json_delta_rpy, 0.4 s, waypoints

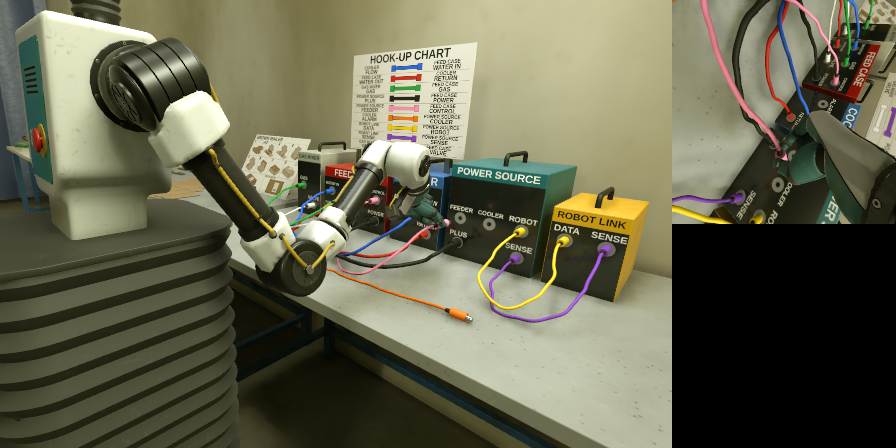R 610 -291 131, 68 -44 -59, 31 90 -31, 3, tips 15 34 124, 16 60 125, 7 45 62, -10 43 56, -22 42 50. Base. Camera -200 -722 377, 70 66 -28, 69 -72 3

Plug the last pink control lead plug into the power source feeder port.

{"arm": {"position": {"x": 73.6, "y": 14.8, "z": -10.1}, "rotation": {"roll": -0.3, "pitch": 5.2, "yaw": 14.9}, "grip": 0.00, "thumb": {"thumb_x": 6.6, "thumb_y": 35.3, "thumb_z": -17.3}, "index": {"index_x": 6.7, "index_y": -33.9, "index_z": -17.9}, "middle": {"middle_x": 0.0, "middle_y": -0.2, "middle_z": -0.6}, "ring": {"ring_x": -0.5, "ring_y": 0.4, "ring_z": 0.2}, "little": {"little_x": 0.4, "little_y": 0.0, "little_z": -0.1}}}
